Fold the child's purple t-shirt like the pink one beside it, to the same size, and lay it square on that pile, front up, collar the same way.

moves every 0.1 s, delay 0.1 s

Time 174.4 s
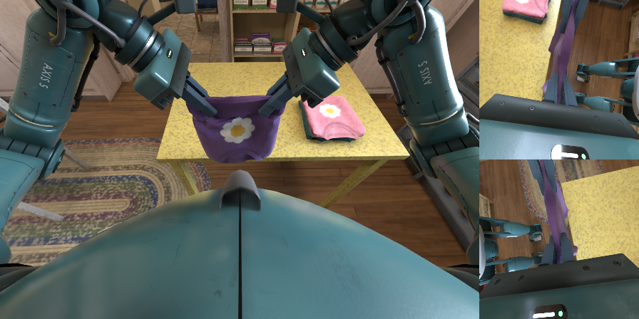C555 R512556320443582504498494600008e596562301 L488555320557582506502506400008e404561299 E500556

R500491487497500500500e502492503 L501491487496501500500e477462498
R500492487497499500500e526465498 L500492488497501500500e468448492
R501495492498500500500e529464495 L499495492498500500500e479464493
R502498498e513485496 Le493488497
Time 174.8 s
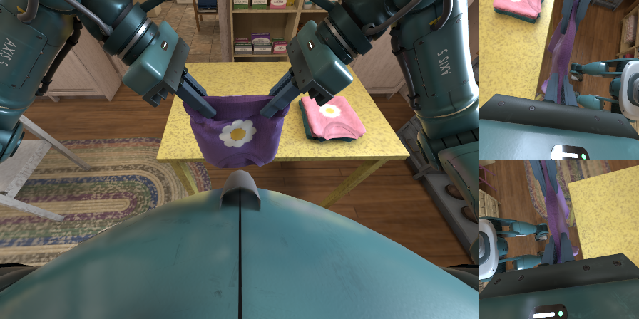C555 R512552314443582500498499600008e599555301 L489551314557582502501501400008e396546298 E500556

hold
hold
hold
hold
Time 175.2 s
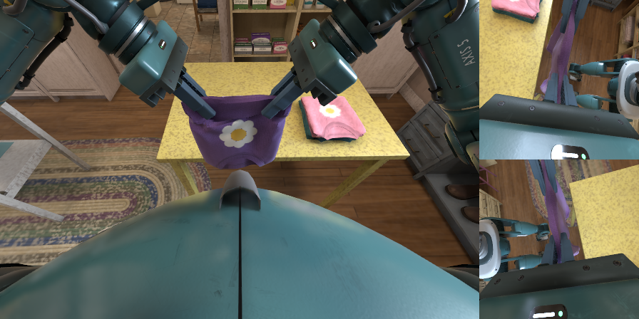C555 R513552314443582499498500600008e603551300 L488550314557582501501500400008e394543297 E500556

hold
hold
hold
hold
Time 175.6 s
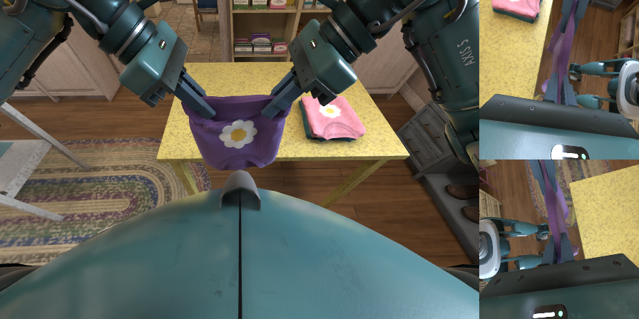C555 R513552314443582500499499600008e603551300 L488550314557582501501501400008e394543297 E500556

hold
hold
hold
hold
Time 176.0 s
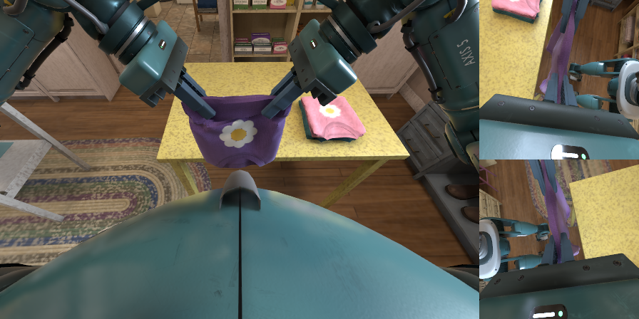C555 R513552314443582500499499600008e603551300 L488551314557582501501501400008e394543297 E500556

hold
hold
hold
B501499500
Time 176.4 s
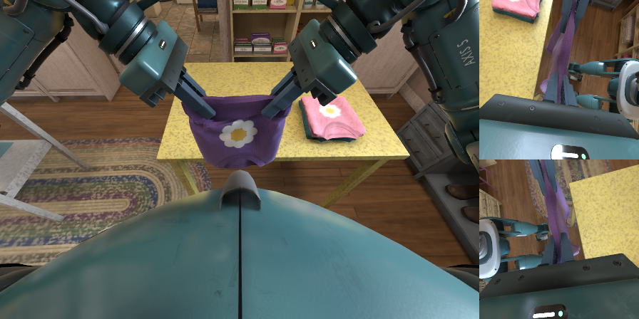C555 R513552314443582500499499600008e603551300 L488551314557582501501501400008e394543297 E500556

B502496500
B503492500
B505488500
B507484501
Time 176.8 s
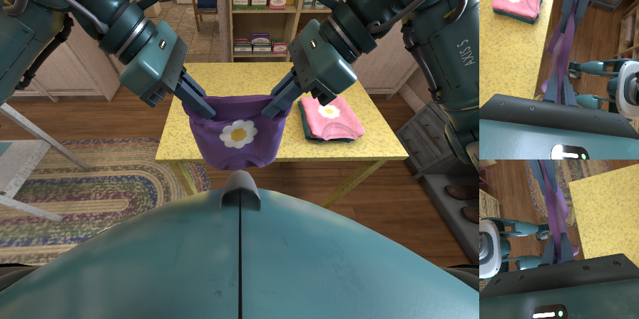C555 R513552314443582500499499600008e603551300 L489550314557582501501501400008e394543297 E500556

B508480501
B510477501
B511475500
B512473500
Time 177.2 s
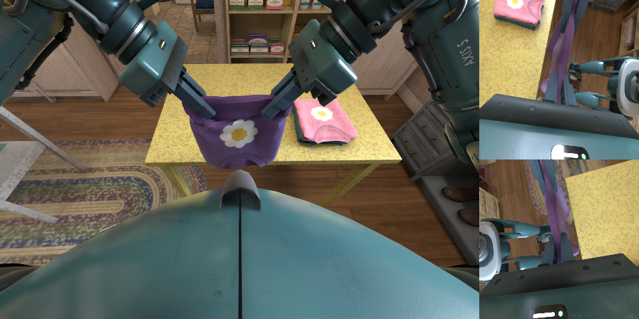C555 R513552314443582500499499600008e603551300 L488550314557582501501501400008e394543297 E500556

B513470501
B514468501
B515466501
B515465501
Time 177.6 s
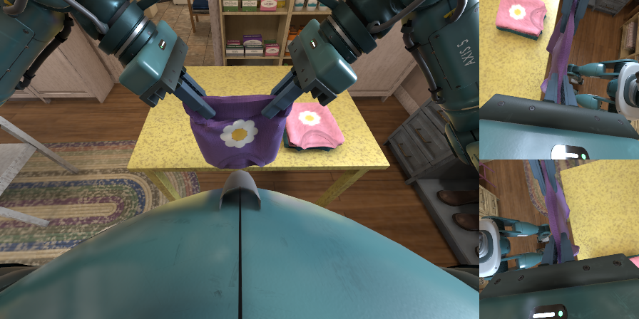C555 R513552314443582500499499600008e603551300 L488550314557582501501501400008e394543297 E500556

B516463501
B516462501
B516462501
B516463501
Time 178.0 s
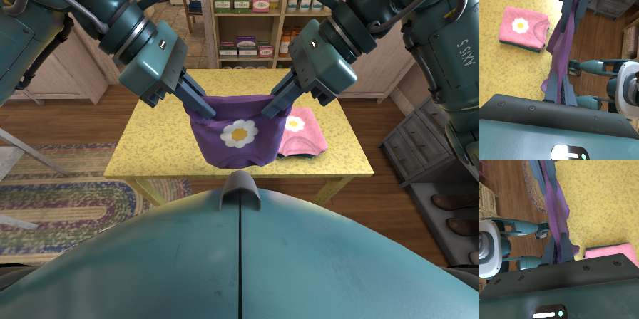C555 R513552314443582500499499600008e602551300 L488550314557582501501501400008e394543297 E500556

B516464501
B516464501
B515464501
B515466501
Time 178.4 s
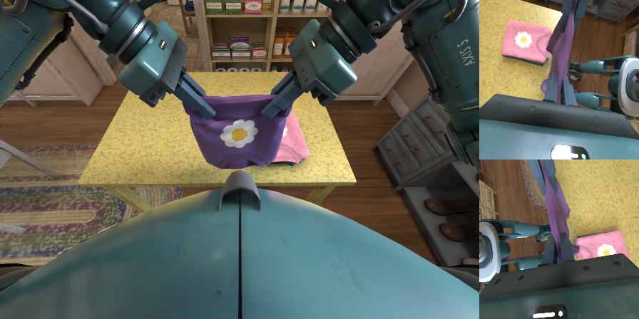C555 R513552314443582500499499600008e605551301 L488551314557582501501501400008e396543298 E500556

B514468501
B513470501
B511473501
B510476501
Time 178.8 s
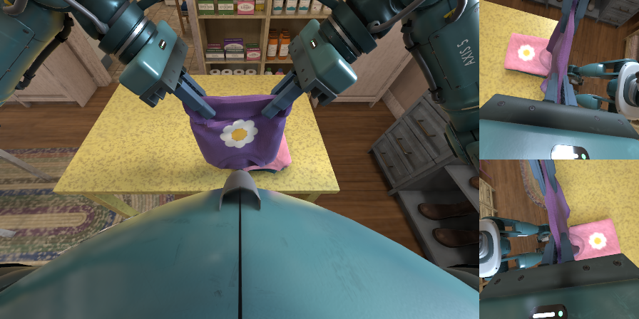C556 R513552314443582500499500600008e602551300 L488551314557582501501501400008e394543297 E500556

B509479501
B508482501
B507485500
B505489500
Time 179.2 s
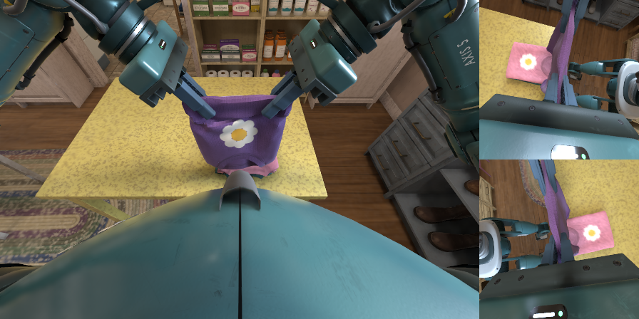C555 R513552314443582500499500600008e602551300 L488551314557582501501501400008e394543297 E500556

B503492500
B502496500
hold
hold
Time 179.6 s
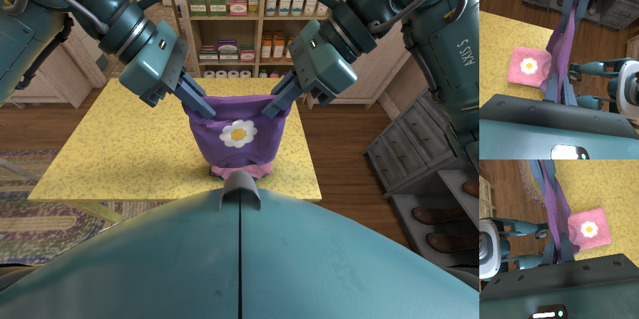C555 R512552314443582500499499600008e602551300 L488550314557582501501501400008e394543297 E500556

hold
hold
hold
hold
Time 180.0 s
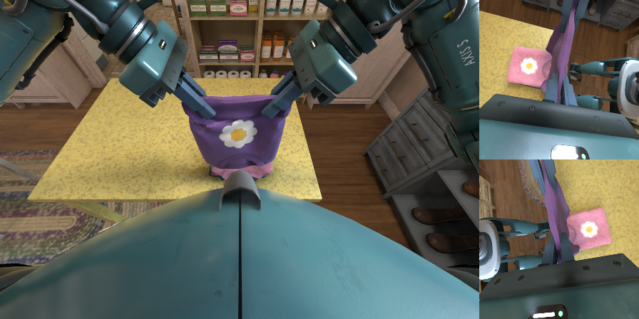C555 R513552314443582500499499600008e602551300 L488550314557582501501501400008e394543297 E500556

hold
hold
L500500500
hold
